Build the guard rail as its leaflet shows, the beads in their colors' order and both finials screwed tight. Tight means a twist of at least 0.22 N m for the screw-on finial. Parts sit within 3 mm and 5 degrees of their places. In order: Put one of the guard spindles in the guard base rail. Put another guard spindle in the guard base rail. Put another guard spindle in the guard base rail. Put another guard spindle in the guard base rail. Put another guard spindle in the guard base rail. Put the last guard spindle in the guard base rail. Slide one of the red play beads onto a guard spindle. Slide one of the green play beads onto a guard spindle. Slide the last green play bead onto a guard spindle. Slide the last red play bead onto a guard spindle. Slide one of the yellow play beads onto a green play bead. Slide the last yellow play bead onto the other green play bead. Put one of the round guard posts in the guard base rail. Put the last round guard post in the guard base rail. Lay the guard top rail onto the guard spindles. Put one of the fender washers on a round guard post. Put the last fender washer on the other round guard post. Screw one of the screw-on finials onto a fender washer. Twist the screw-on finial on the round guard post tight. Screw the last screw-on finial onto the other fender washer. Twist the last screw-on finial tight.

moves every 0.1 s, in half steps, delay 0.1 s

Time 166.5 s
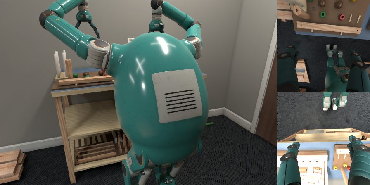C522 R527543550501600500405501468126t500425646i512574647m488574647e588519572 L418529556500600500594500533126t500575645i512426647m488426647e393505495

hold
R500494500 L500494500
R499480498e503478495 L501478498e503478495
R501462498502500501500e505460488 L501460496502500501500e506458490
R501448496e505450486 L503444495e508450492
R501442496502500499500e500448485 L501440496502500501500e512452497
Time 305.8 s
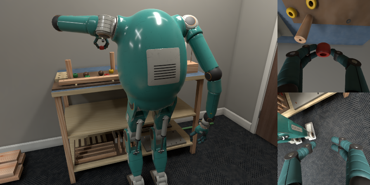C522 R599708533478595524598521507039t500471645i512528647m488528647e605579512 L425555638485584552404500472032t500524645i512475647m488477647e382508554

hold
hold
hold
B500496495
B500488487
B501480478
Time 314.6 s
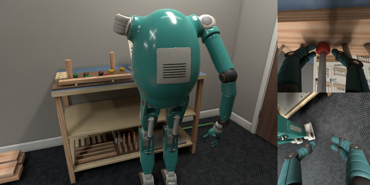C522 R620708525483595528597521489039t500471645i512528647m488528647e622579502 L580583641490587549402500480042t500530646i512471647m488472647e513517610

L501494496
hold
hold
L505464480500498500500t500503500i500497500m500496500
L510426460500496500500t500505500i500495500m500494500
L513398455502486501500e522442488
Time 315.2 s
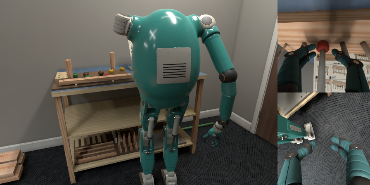C522 R620708525483595528597521489039t500471645i512528647m488528647e622579502 L581577637490587548402500479044t500531646i512470647m488470647e514512610

L512386460501476502500e532430479
L513376464501476502500e534402471
L510374466501480502500e529386461
L507374469501480502500e525388452
L501376473500478500500e521394447
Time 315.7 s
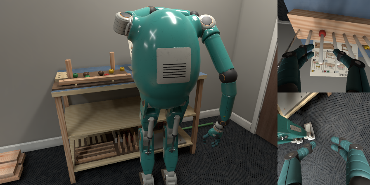C522 R620708525483595528597521490039t500471645i512528647m488528647e622579502 L584545627480586547408500461052t500535646i512466647m488466647e522486601

L476388479500470500500e502400452
L443404486501464502500e478404462
L408432495501464502500e445410479
L385464503499466502500e419432500
L372488508498470501500e402456519
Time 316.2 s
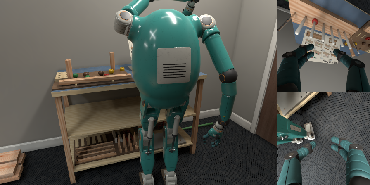C522 R620708524483595527597521489039t500471645i512528647m488528647e622579502 L569520622467586540423500436052t500535646i512466647m488466647e512462594

L371508513498474501500e396478529
L370524517499478502500e394492530
L372528517501480502500e393498524
L374532516501480502500e397502516
L374536516499480502500e398508512
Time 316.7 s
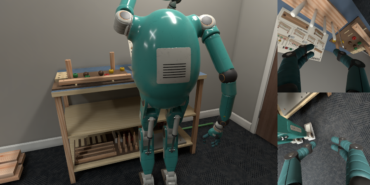C522 R620708525483595528597521489039t500471645i512528647m488528647e622579502 L534524626459586531439500421052t500535646i512466647m488466647e483459600

L375536514501478502500e400510505
L374536510501478502500e401512499
L375536505501478502500e400514491
L375536503501478502500e401520486
L376534499501478502500e405518477
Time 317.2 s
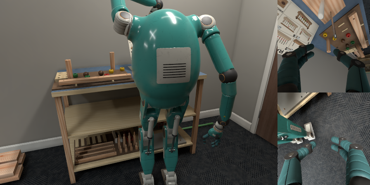C522 R620708525483595528597521490039t500471645i512528647m488528647e622579502 L500534628453585523456499410052t500535646i512466647m488466647e455462599

L375538495498478501500e404526473
L376534493500478500500e408524464
L376534491501478502500e412524457
L377536486501478502500
L378534482501478502500
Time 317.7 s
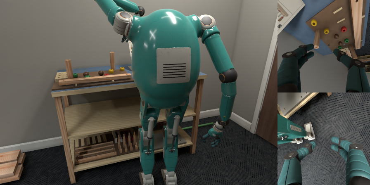C522 R620708525483594528597521490039t500471645i512528647m488528647e622579502 L462544626449585511477499403052t500535646i512466647m488466647e430469588

L379536480501478502500
L378534476501478502500
L377536472501478502500e436530428
L378536470501480502500
L382536469501482502500
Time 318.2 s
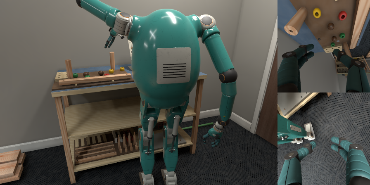C522 R620708525483595528597521489039t500471645i512528647m488528647e622579502 L432553620447585502496499400052t500535646i512466647m488466647e411478570

L381540465501482502500
L382542467501484502500
L382546467501482502500
L386552467500480500500
L391560470500478500500
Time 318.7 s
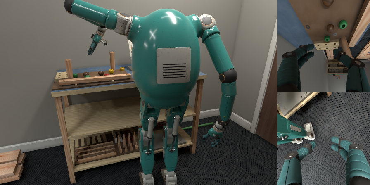C522 R620708525483595528597521489039t500471645i512528647m488528647e622579502 L400565611447584492513499401052t500535646i512466647m488466647e401487552

L400572472501476502500
L411582476501472504500
L438584483502472501500e501522537
L467578492502476501500e506518548
L487554499502486501500
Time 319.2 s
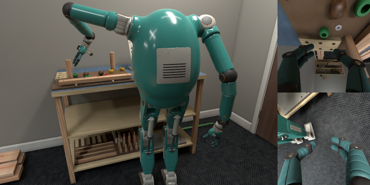C522 R620708524483595527597521489039t500471645i512528647m488528647e622579502 L377586604449584480537500407052t500535646i512466647m488466647e401493558

L498532499
L501516498
hold
L501502502
hold
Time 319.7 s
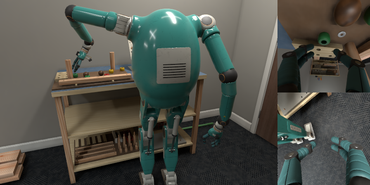C522 R620708525483595528597521490039t500471645i512528647m488528647e622579502 L377592604450584478540501409052t500535646i512466647m488466647e401495560

hold
hold
L502512499
L502526499499498498500
L502540499
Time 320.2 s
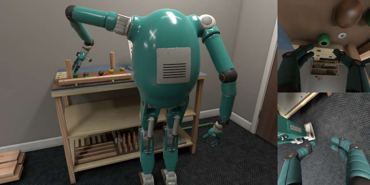C522 R620708525483595528597521489039t500471645i512528647m488528647e622579502 L377595604450584478541500409052t500535646i512466647m488466647e401496562

L502544499
L500534500
L500520500
hold
L500502500
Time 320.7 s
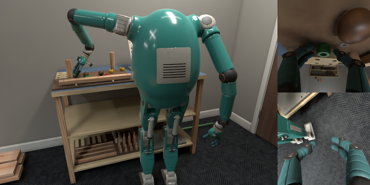C522 R620708525483595528597521489039t500471645i512528647m488528647e622579502 L377602604451584478541500409052t500535646i512466647m488466647e402500566

hold
Lt500494500i500506500m500505500
hold
Lt500494500m500505500
Lt500494500i500506500m500506500
Lt500493500i500506500m500506500
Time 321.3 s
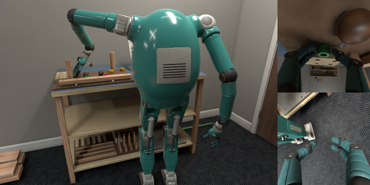C522 R620708525483595528597521489039t500471645i512528647m488528647e622579502 L377602604451584478541500409040t500528646i512472647m488471647e402500566

Lt500493500i500506500m500506500
Lt500493500i500506500m500506500
Lt500496499i500503499m500502499
Lt500493497i500505498m500505498
Lt500490496i500508497m500507497
Lt500493497i500506498m500506498
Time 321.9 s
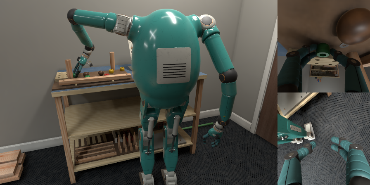C522 R620708525483595528597521489039t500471645i512528647m488528647e622579502 L377602604451584478541500409032t500524646i512475647m488475647e402500565

hold
Lm500505499
hold
hold
L500488500
L500474500500504500500
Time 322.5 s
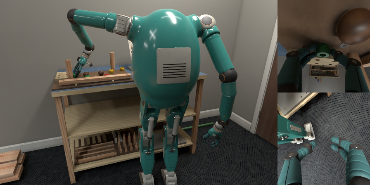C522 R620708525483595528597521489039t500471645i512528647m488528647e622579502 L377601604451584478541500409032t500524646i512475647m488475646e402499565

L504454501500512500500
L511434501500520500500
L528414503500530500500
L549402506498536501500
L571404511498538501500
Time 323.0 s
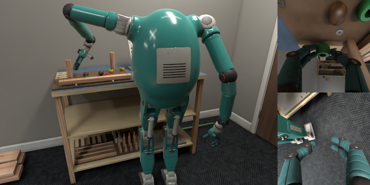C522 R620708525483595528597521489039t500471645i512528647m488528647e622579502 L383582605447584489520500402032t500524646i512475647m488475646e400492551

L586412515500536500500t500491498i500506499m500506499
L597424516500532500500i500507498m500507498
L603434517498528501500t500490497
L608442519498526501500
L613446520500526500500
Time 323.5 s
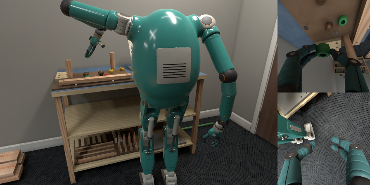C522 R620708525483595528597521489039t500471645i512528647m488528647e622579502 L410562610446584506490500400032t500524646i512475647m488475646e401487549

L615452520500524500500e525468564
L617456519498522501500e535460578
L617458521498520501500e542460584
L617462521499520498500e553460583
L619466521499520498500
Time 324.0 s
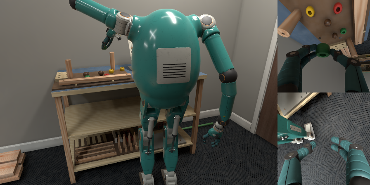C522 R620708525483595528597521489039t500471645i512528647m488528647e622579502 L445549616448584518467500405032t500524646i512475647m488475646e411477569

L619468521499522498500t500492498m500506499
L619468521500524500500t500491497m500507498
L619468521500526500500i500508498e586462569
L619468521499526498500t500492498i500507499m500507499e589462557
L619466521499524498500t500491497i500508498
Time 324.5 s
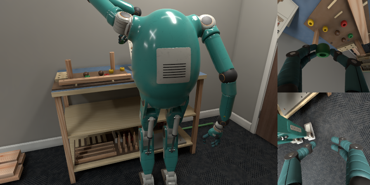C522 R620708525483595528597521490039t500471645i512528647m488528647e622579502 L474541621453584528449500414032t500524646i512475647m488475646e433467589

L619468521499524498500t500493498i500505499m500505499
L619466521500526500500
L619468521500522500500i500506498
L621470520499520498500e600484526
L621472522499520498500e598486518
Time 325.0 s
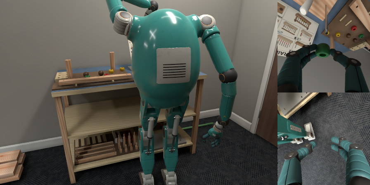C522 R620708525483595528597521489039t500471645i512528647m488528647e622579502 L510531627461584538430500428032t500524646i512475647m488474647e459461600

L621472522502520499500e599492514
L619476521502522499500i500506499m500506499e596498510
L621480520499524498500t500492498e593504507
L621486522499526498500t500491497i500507498m500507498e590512506
L623492522502530499500i500508498m500508498e591514499
